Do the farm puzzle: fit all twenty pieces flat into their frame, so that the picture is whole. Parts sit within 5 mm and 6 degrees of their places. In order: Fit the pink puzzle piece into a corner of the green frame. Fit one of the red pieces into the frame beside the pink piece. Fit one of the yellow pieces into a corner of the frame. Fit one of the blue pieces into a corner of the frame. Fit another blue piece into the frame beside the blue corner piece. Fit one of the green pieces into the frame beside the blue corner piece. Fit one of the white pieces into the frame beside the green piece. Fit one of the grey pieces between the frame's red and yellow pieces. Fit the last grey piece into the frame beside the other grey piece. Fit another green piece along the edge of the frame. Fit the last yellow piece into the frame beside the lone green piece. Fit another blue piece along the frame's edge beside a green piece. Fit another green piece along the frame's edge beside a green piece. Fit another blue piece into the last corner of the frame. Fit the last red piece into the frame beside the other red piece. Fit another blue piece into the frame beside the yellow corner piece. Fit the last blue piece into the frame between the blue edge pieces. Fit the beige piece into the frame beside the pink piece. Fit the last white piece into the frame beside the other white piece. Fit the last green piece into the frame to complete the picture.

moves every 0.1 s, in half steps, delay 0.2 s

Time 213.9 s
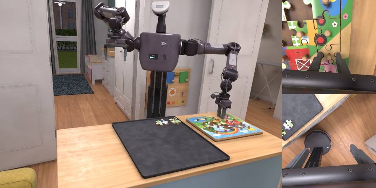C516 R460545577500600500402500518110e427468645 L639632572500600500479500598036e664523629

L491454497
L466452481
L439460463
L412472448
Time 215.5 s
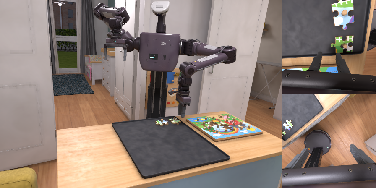C516 R460545577500600500402500518110e427468646 L562621546500600500479500598036e631527567

L417520512
L449526510
L475524506
L492514503
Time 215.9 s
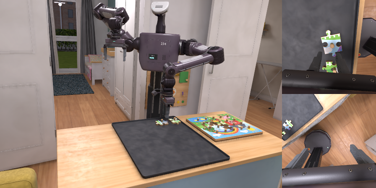C516 R459545577500600500402500518110e427469646 L540625548500600500479500598036e609528557

L498504502
L502500502500500500500
hold
L500500502
L496512501
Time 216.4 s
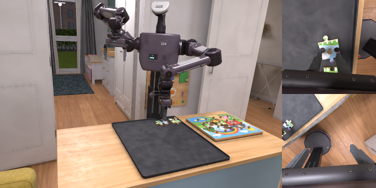C516 R459545577500600500402500518110e427469646 L538628548500600500479500598036e605531556

L492526501500500500464
L494526503
L500520502
L503510504
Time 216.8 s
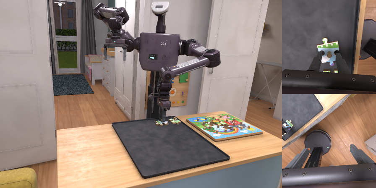C516 R459545577500600500402500518110e427469646 L537631548501600500479500598036e604532556

L502502502
hold
hold
hold
hold
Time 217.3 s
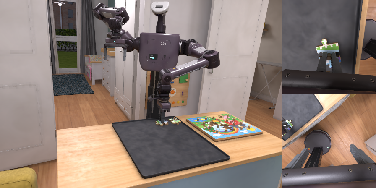C516 R459545577500600500402500518110e427469646 L537634548501600500479500598011e603534556

hold
L504500501
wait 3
L502478502
L506456501500502502500
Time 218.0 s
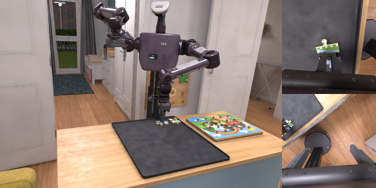C516 R459545577500600500402500518110e427469646 L537634548501600500479500598011e603534556

L524442498500512502500
L548444494500526500500
L581458487500542500500e566458517
L609476482500556500500
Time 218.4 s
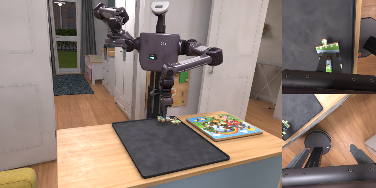C516 R459545577500600500402500518110e427469646 L540624547500600500486500599011e607530556

L620490480500560500500
L623498482500560500500
L623500486500560500500
L622498488500560498500e577484560
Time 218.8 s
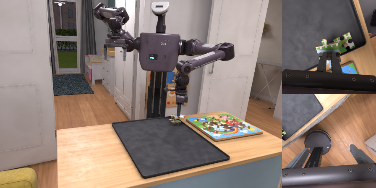C516 R459545577500600500402500518110e427469646 L564620543500600500527500596011e626522563

L620498488500560498500e562486559
L620500488500560500500e559492563
L622500492500560500500
L623498494500562498500
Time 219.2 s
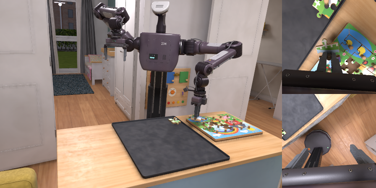C516 R460545577500600500402500518110e427468646 L591620540500600500567500575011e644520577

L621500496500562498500
L617502497500560500500
L603506499500552500500
L583510500500542498500
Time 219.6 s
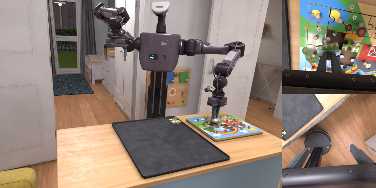C516 R460545577500600500402500518110e427469646 L618620539500600500593500537011e655520593

L555514501500532498500
L531514501498520500500
L512508502498510500500
hold
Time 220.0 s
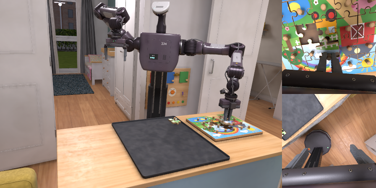C516 R460545577500600500402500518110e427469646 L634623538500600500600500509011e659522600

hold
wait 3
L496496503
L494496503
hold
